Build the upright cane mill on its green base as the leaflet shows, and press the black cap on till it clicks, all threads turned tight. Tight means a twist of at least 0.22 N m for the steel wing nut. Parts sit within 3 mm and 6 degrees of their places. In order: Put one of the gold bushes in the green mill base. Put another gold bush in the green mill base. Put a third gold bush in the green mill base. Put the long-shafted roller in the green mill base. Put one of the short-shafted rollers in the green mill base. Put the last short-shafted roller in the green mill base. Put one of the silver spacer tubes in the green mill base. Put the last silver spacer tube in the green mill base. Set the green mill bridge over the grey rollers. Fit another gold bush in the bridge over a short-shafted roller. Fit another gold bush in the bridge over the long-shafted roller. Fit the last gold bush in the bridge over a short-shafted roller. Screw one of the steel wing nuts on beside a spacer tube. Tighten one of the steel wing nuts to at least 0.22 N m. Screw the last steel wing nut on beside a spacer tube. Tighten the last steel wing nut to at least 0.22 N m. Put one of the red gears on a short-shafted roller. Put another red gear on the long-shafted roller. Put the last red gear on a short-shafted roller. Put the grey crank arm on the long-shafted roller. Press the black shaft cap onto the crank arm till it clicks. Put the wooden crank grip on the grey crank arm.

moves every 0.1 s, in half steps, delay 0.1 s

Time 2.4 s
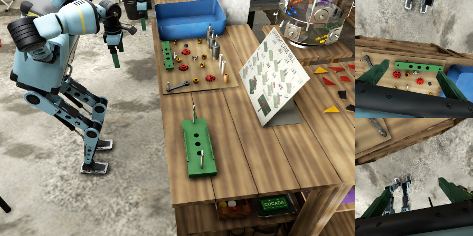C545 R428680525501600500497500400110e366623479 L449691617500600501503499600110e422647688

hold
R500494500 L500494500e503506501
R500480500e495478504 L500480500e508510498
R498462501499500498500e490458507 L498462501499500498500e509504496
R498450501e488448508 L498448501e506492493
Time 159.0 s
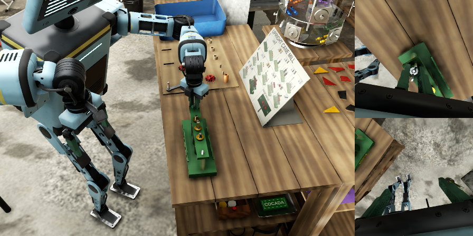C545 R430657390501600500452500412110e353596383 L506720485500600500573500431018e498668562

L500506500502610499500
L500506500500612500500
L500506500500612500500
L500506500500612500500e502488499
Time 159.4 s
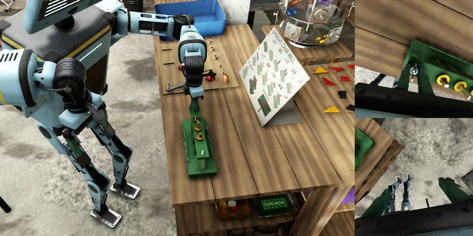C545 R430657390501600500452500412110e353596383 L506720485500600501501501400018e498666562

L500506500502612499500
L500506500502614499500
L500506500500614500500
L500506500500614500500
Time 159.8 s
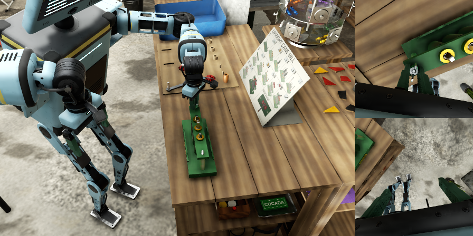C545 R430657390501600500452500412110e353595383 L506720485501600501428501431018e498664562

L500506500502614499500
L500506500502614499500
L502506499502614499500
L502504499502612499500e502490499
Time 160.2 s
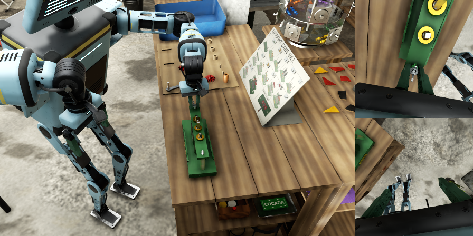C545 R430657390501600500452500412110e353595383 L506720485501600500400501507018e498663562

L502504499500612500500
L502504499500612500500
L502504499502612499500
L502504499502612499500
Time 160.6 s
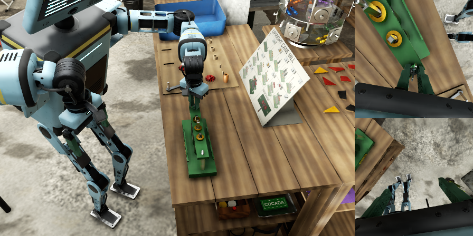C545 R430657390501600500452500412110e353596383 L506720485501600500437500578018e499662562

L502504499500614500500
L502504499500614500500e500490500
L502504499500612500500
L502504499500612500500
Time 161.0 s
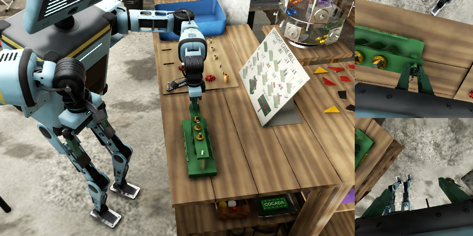C545 R430657390501600500452500412110e353595383 L506720485500600500514500599018e499660562

L502504499502614499500
L502504499502612499500
L502504499500612500500
L502504499500606500500
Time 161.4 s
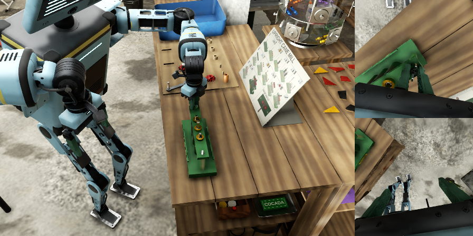C545 R430657390501600500452500412110e353595383 L506720485500600500582500557018e499660562

L502504499500568500500
L501504497500526500500
hold
hold
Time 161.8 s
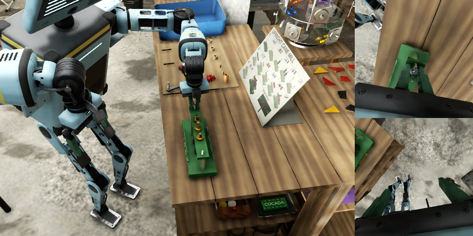C545 R430657390501600500452500412110e353595383 L506720485500600500598500520018e499659562

L501504497500456500526e502496499
L501504497500410500500
L500502500500390500500
L500498500500388500500
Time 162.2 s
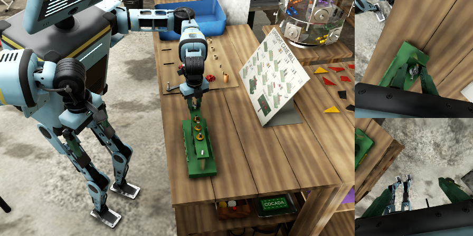C545 R430657390501600500452500412110e353596383 L506721485500600501581500559043e499660562

L498500501498390501500
L500500500498388501500
L500500500500388500500
L502500499500388500500e499498498
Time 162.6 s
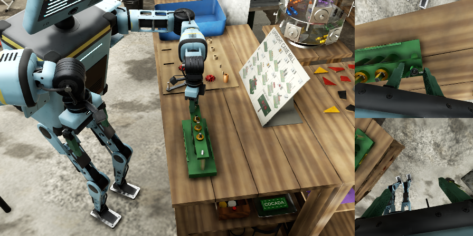C545 R430657390501600500452500412110e353596383 L506721485500600500512500599044e499661562

L500500500500390500500
L500500500500390500500
L500502500500388500500
L500500500499390498500
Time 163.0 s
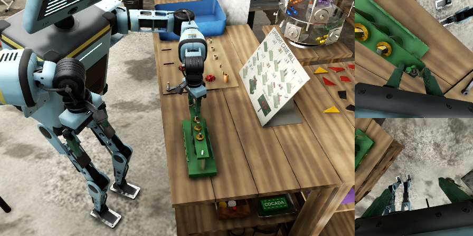C545 R430657390501600500452500412110e353595383 L506721485500600500436500576044e499662562

L500500500500388500500
L500500500498388501500
L500500500500390500500e500502500
L500500500500390500500
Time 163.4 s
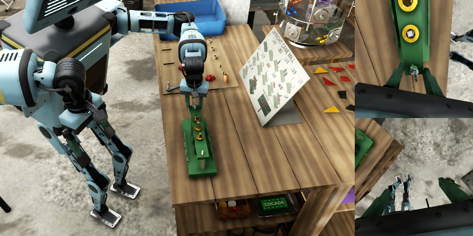C545 R430657390501600500452500412110e353595383 L506721485501600500400501505044e498663562

L500500500500388500500
L500500500500388500500
L500500500500390500500
L500500500500388500500
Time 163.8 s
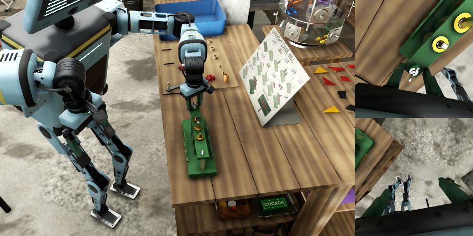C545 R430657390501600500452500412110e353595383 L506721485500600501429501430044e498665561

L500500500499388498500e500502500
L500500500500388500500
L500500500500388500500
L500502500500390500500
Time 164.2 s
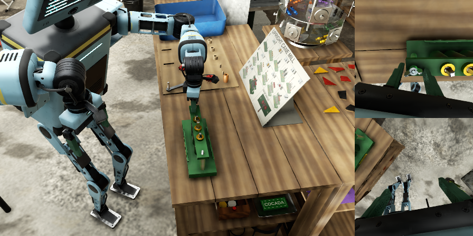C545 R430657390501600500452500412110e353595383 L506720485500600501503501400044e498666561

L500500500500390500500
L500498500500390500500
L498500501500390500500e499504503
L498500501500396500500
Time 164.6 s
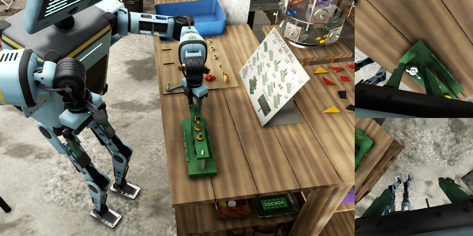C545 R430657390501600500452500412110e353595383 L506720485500600501575501434044e498668561

L500500500500434500500
hold
hold
hold
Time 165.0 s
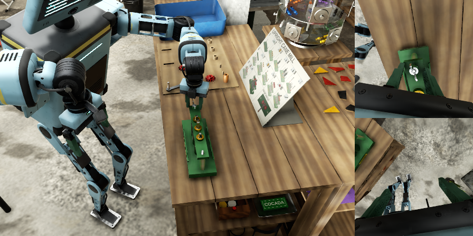C545 R430657390501600500452500412110e353595383 L506721485500600501595501468044e498669561

hold
hold
L499500503
hold
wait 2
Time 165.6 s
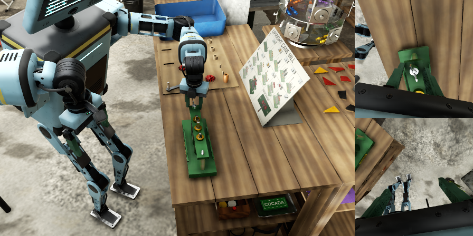C545 R430657390501600500452500412110e353595383 L506721485500600501595501468044e498669562

L500500500500500500460
L500500500500500500460
L500500500500500500460
L500500500500500500472
hold
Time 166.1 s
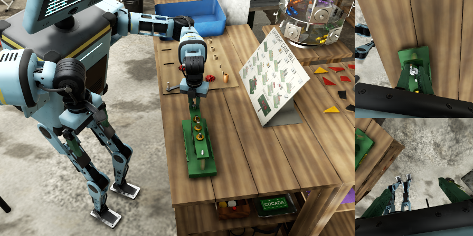C545 R430657390501600500452500412110e353595383 L506721485500600501595501468017e498669562

hold
L500500500500524500500
L500500500500568500500
L500500500500598500500
L500500500500608500500
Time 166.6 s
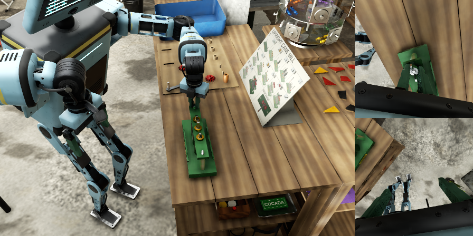C545 R430657390501600500452500412110e353595383 L506721485500600501580501439017e498668562

L500500500500612500500
L500500500500612500500e502486499
L500500500500612500500
L500500500500612500500
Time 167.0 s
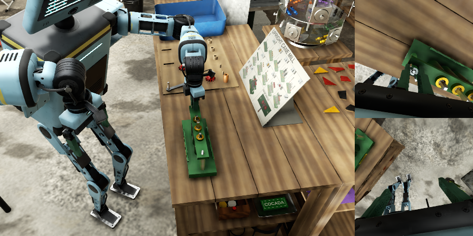C545 R430657390501600500452500412110e353595383 L506721485500600501510501401017e498666562

L500500500502612499500
L500500500502612499500
L500500500500612500500
L500500500500610500500
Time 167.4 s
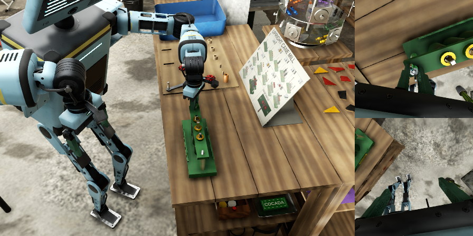C545 R430657390501600500452500412110e353595383 L506721485500600501434501425017e498665562

L500500500500610500500e503486501
L500500500500612500500
L500500500502612499500
L500500500502612499500
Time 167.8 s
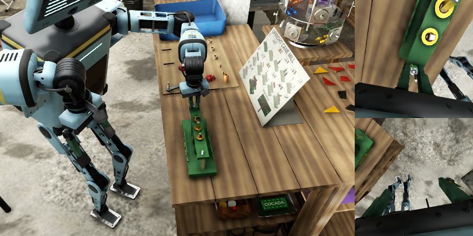C545 R430657390501600500452500412110e353595383 L506721485500600500400500497017e499663562

L500500500500612500500
L500500500500612500500
L500500500500612500500
L500500500500610500500
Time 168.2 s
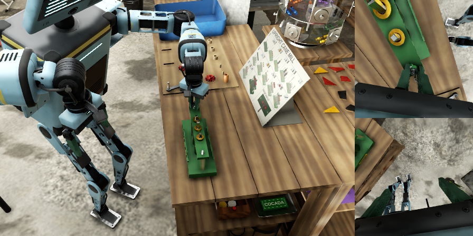C545 R430657390501600500452500412110e353595383 L506721485501600500430500572017e499662562

L500500500500610500500e502488499
L500500500500610500500
L500500500500612500500
L500500500500610500500
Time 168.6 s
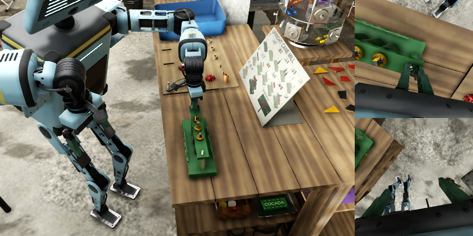C545 R430657390501600500452500412110e353596383 L506721485500600500504500600017e499660562

L500500500502612499500
L500500500502612499500
L500500500500610500500
L500500500500612500500e501490497
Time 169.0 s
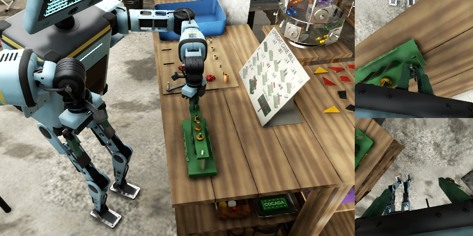C545 R430657390501600500452500412110e353596383 L506721485500600500576500565017e499660562

L499500498500586500500
L499500498500544500500
hold
hold
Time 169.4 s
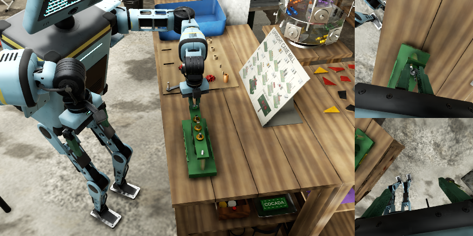C545 R430657390501600500452500412110e353596383 L506721485500600501598500520017e499659562

L499500498500454500527
L499500498500408500500
L500500500500388500500
L500500500498388501500
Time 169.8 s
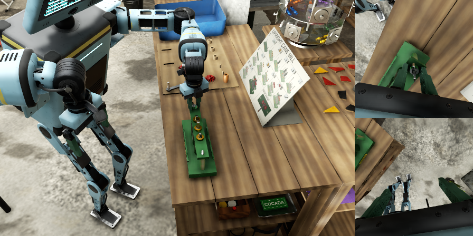C545 R430657390501600500452500412110e353596383 L506721485500600501581500559042e499660562

L500500500498386501500
L501500502500386500500e500500500
L500500500500388500500
L500500500500388500500
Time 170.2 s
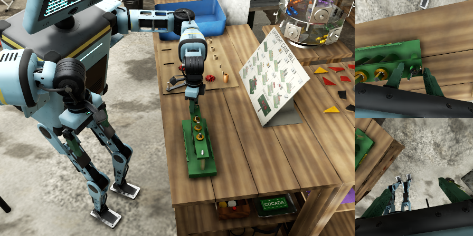C545 R430657390501600500452500412110e353596383 L506721485500600500510500600044e499660562

L500502500500388500500
L502498499499388498500
L500500500500388500500
L498500501498386501500e500500500
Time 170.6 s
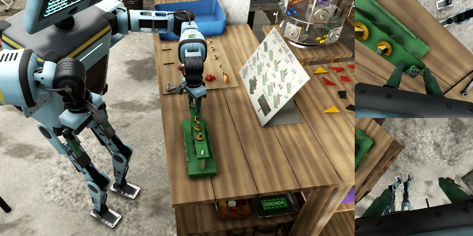C545 R430657390501600500452500412110e353596383 L506721485501600500433500575044e499662562

L500500500498388501500
L502498499500388500500
L500502500500388500500
L500500500500388500500
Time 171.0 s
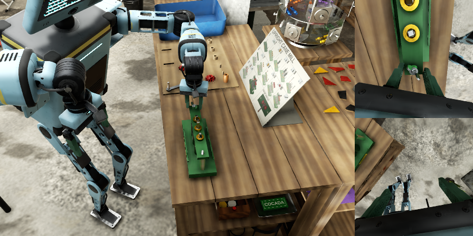C545 R430657390501600500452500412110e353596383 L506721485500600501400500501044e499663562

L500500500500388500500
L500500500500388500500
L500502500500388500500e500502500
L500500500500396500500
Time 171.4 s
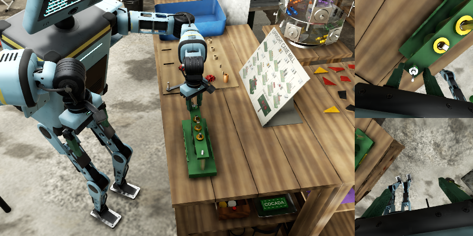C545 R430657390501600500452500412110e353596383 L506721485500600501432501427044e498665562

L500498500500434500500
L500500500500476500500
hold
hold
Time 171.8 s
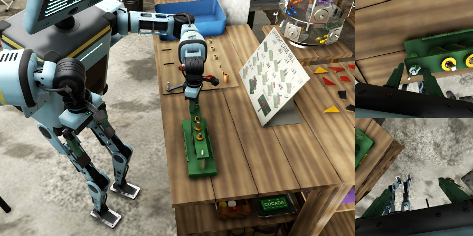C545 R430657390501600500452500412110e353596383 L506721485500600501466501406044e498665562

L500500500500500500460
L500500500500500500460
L500500500500500500460
L500500500500500500473
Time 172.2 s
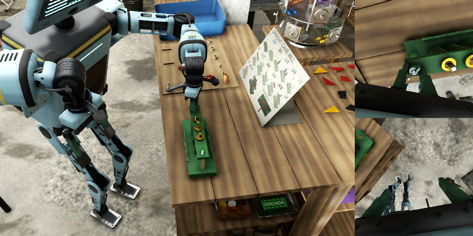C545 R430657390501600500452500412110e353596383 L506721485500600501466501406017e498665562

hold
hold
L500500500500508500500
L500500500500546500500
L500500500500588500500
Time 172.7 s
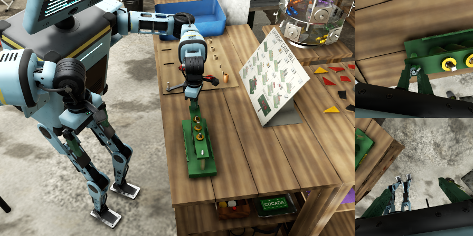C545 R430657390501600500452500412110e353596383 L506721485500600501460501408017e498665562

L500500500500608500500
L500500500500612500500
L500500500500614500500
L500500500500614500500e501488502
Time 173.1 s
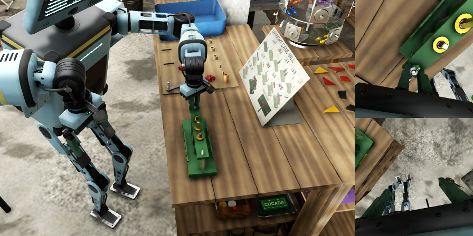C545 R430657390501600500452500412110e353596383 L506721485500600501407501463017e499664562

L500500500502614499500
L500500500502614499500
L500500500500612500500
L502500499500612500500
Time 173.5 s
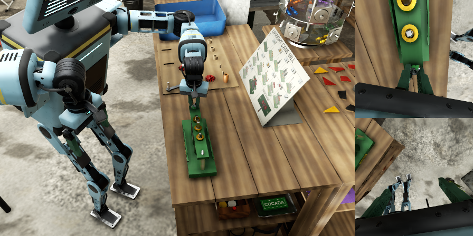C545 R430657390501600500452500412110e353595383 L506721485501600501411500545017e499662562

L502500499500614500500
L502500499500612500500
L502500499500614500500e501488502
L502500499500614500500
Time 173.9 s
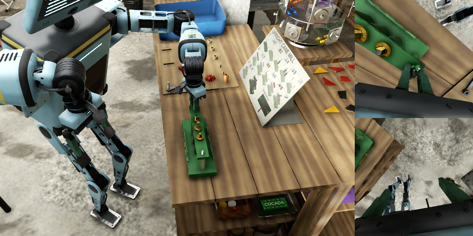C545 R430657390501600500452500412110e353595383 L506721485500600500473500596017e499661562

L502500499500612500500
L502500499500612500500
L501500497500612500500
L501500497500614500500
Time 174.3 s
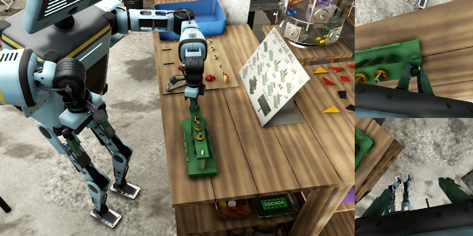C545 R430657390501600500452500412110e353595383 L506721485500600500553500585017e499660562

L501500497500612500500
L501500497499606498500e501490497
L501500497499568498500
hold
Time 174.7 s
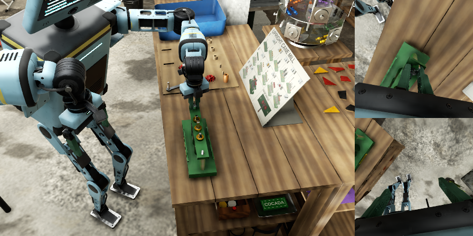C545 R430657390501600500452500412110e353595383 L506721485500600501597500523017e499659562

L501500497500504500500
hold
hold
L501500497500452500527
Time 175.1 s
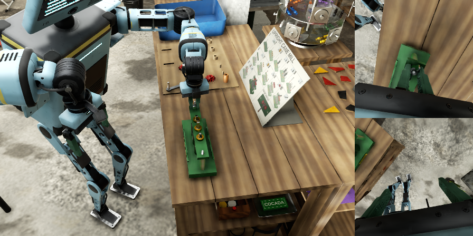C545 R430657390501600500452500412110e353595383 L506721485500600501598500518016e499659562

L501500497500406500500
L499500498500386500500
L500500500499386498500
L500500500497386499500
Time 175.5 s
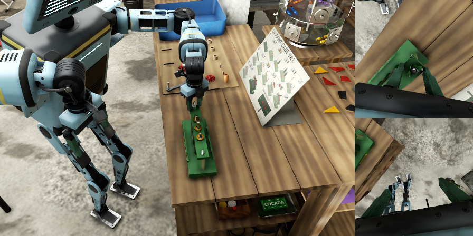C545 R430657390501600500452500412110e353595383 L506721485500600501567500574043e499660562

L500500500498386501500e501500502
L500500500500388500500
L500500500500386500500
L500500500498386501500
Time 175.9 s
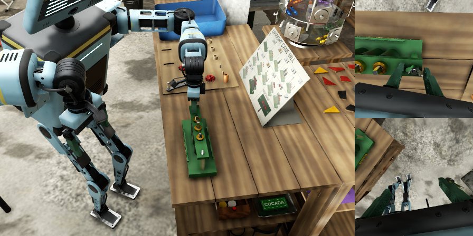C545 R430657390501600500452500412110e353596383 L506721485501600500491500600043e499661562

L500500500498386501500
L500500500500388500500
L500502500500388500500
L500500500500386500500e500500500
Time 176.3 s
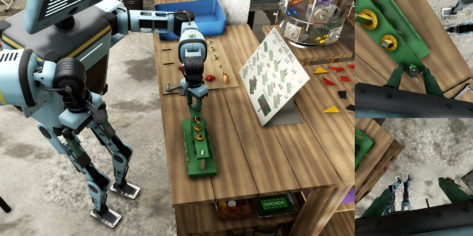C545 R430657390501600500452500412110e353596383 L506721485501600500420500559043e499663562

L500500500500386500500
L500498500500386500500
L500500500500388500500
L500500500499388498500
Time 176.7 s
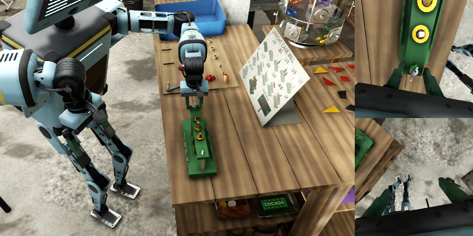C545 R430657390501600500452500412110e353596383 L506721485500600501402501480043e499664561

L500502500499386498500
L500500500498386501500
L500500500498388501500e500502500
L500500500500388500500
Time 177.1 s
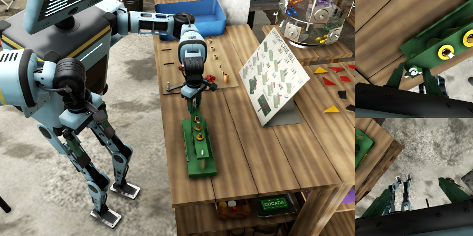C545 R430657390501600500452500412110e353596383 L506721485500600501450501414043e498665562

L500500500500386500500
L500500500500386500500
L500500500500388500500
L500500500500386500500
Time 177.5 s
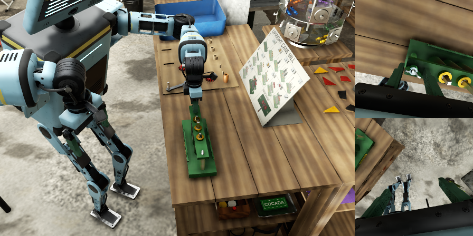C545 R430657390501600500452500412110e353596383 L506721485500600501531501405043e498667561

L500500500500386500500
L498502501500386500500e498504501
L500500500500396500500
L500498500500434500500
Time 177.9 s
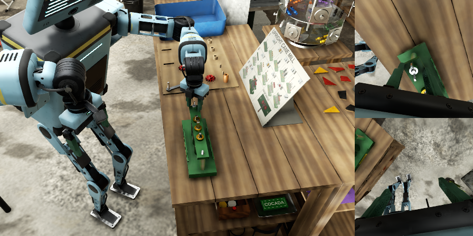C545 R430657390501600500452500412110e353595383 L506721485500600501591501458043e498668561

L500502500500474500500
L500500500
hold
L500500500500502500460
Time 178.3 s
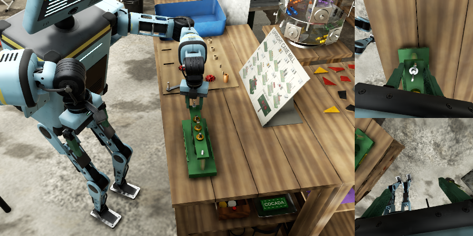C545 R430657390501600500452500412110e353596383 L506721485500600501598500478043e498669561

L500500500500502500460
L500500500500500500462
hold
hold
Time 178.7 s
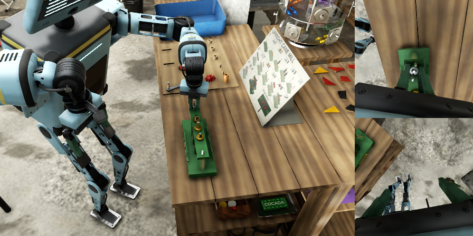C545 R430657390501600500452500412110e353595383 L506721485500600501597500477018e498669561

hold
L500500500500508500500
L500500500500546500500
L498500501500588500500
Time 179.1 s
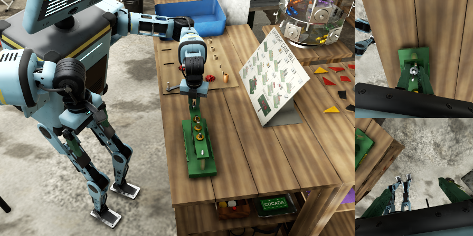C545 R430657390501600500452500412110e353595383 L506721485500600501593500464018e498669561

L498500501500610500500
L498500501500612500500
L498500501500612500500
L499500503500614500500e503486501
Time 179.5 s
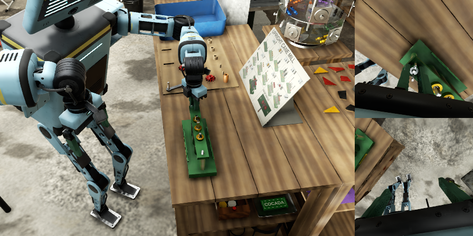C545 R430657390501600500452500412110e353595383 L506721485500600501538501407018e498667562

L499500503502614499500
L499500503502614499500
L499500503502614499500
L499500503502612499500
